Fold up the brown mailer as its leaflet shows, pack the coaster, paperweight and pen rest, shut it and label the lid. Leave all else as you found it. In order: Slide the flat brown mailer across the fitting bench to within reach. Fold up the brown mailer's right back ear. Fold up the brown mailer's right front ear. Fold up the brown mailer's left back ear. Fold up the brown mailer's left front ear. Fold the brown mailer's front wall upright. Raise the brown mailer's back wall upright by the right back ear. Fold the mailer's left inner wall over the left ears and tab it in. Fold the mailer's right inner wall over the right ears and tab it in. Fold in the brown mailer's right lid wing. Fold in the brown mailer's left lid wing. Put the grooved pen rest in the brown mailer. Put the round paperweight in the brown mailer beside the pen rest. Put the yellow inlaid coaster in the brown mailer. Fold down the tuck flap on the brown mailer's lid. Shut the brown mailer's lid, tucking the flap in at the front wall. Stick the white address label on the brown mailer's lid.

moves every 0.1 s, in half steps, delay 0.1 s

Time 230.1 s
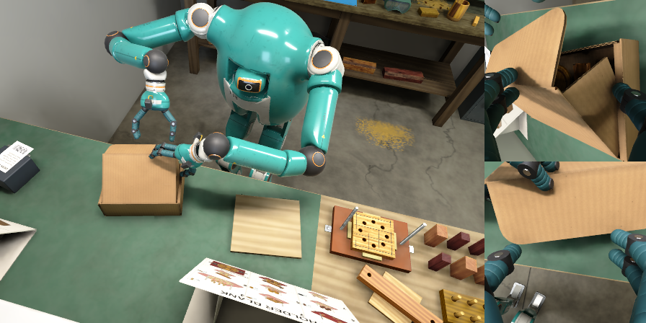C553 R442697424496583444400497503095t500443646i512556647m488556646e398672511 L456705402436572527571569484102t500560645i512442647m488441647e565684395

R496502484500490500500 L499510502m500500499
R497502489 L500514500
R499502495500496500500
Lt500502501i500501500
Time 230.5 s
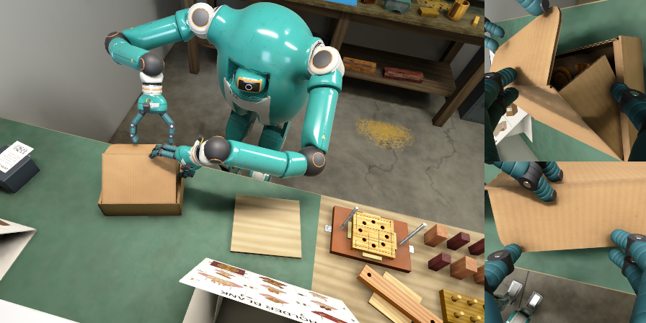C553 R442697421499583444400497497095t500443646i512556647m488556646e398672510 L456706402435570528569571483100t500558645i512441647m488440646e565686396

Lm500501501
L497510501t500504500
Li500502500
R496502495 Lt500505500
R490508482499500497500 Lt500506500
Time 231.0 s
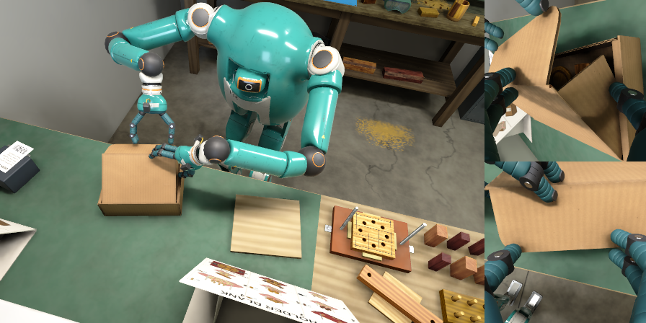C553 R441698421500583444400497496095t500443646i512556647m488556646e398672510 L456706402435571528569570483100t500557646i512440647m488440646e565685396

R487516471 L497512501501498498500t500507499
R492522474 L496512500504500498500i500502500m500502501
R497524482499502502500 L496512500506502497500t500508499
R498524483501506503500 L497512501506502497500t500508498
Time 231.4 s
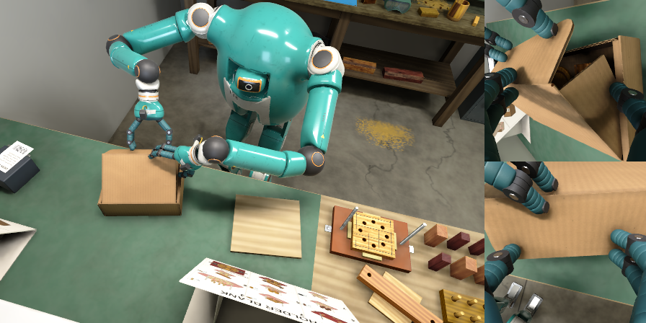C553 R440701416501583444400498496096t500442645i512556647m488556646e399675509 L456706402436571529570570483099t500558646i512442647m488441647e564685396

R501522482501508503500t500501500 L497512501505502496500i500499500m500501500
R501520482500508500500 L496514500503504495500t500509498m500500499
R500520484t500502500 L495514501504504493500
R499518486500504500500 L495514501505504491500t500510499m500499500
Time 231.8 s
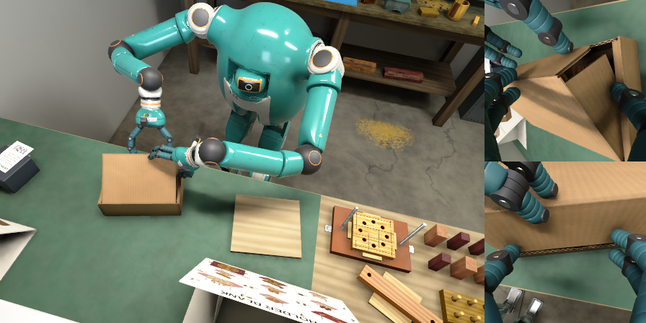C553 R440706413498583444400498501096t500442645i512556647m488556646e401678505 L455706402440573532572567483099t500558645i512441647m488442647e562684396

R498514487500506500500 L495516501503504490500m500499500
R499508490 Lt500510499
R499504495500502500500
Lt500510498
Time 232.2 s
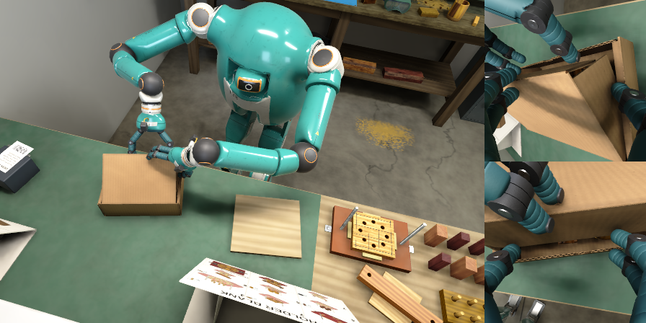C553 R440708411497583444400498503096t500443645i512556647m488556646e402680504 L454706402444576534575564482101t500559646i512441647m488441647e558681396

hold
L500514500503500499500
R498506499500502500500 L498514499505500496500
R498512499 L497514498505496491500t500511498
R500514500498502499500 L494516499499488486500
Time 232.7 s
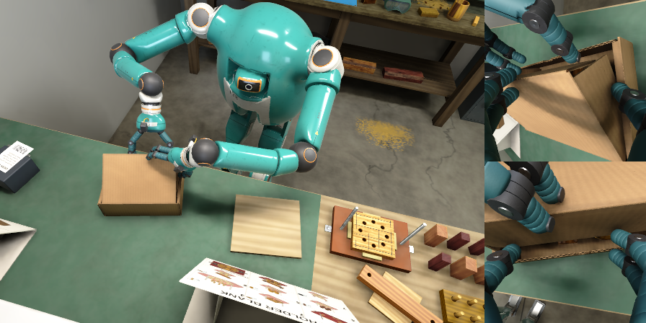C553 R440709411497583444400499503096t500443645i512556647m488556646e402680504 L454707402445576536576563483101t500559646i512441647m488441647e557681396

R499512502t500501501 L491518499491482481500
R500508504e496498507 L489520503485480477500
R500506504501502498500 L491522504482478475500
R500504504 L494522503481480477500t500507498i500502500
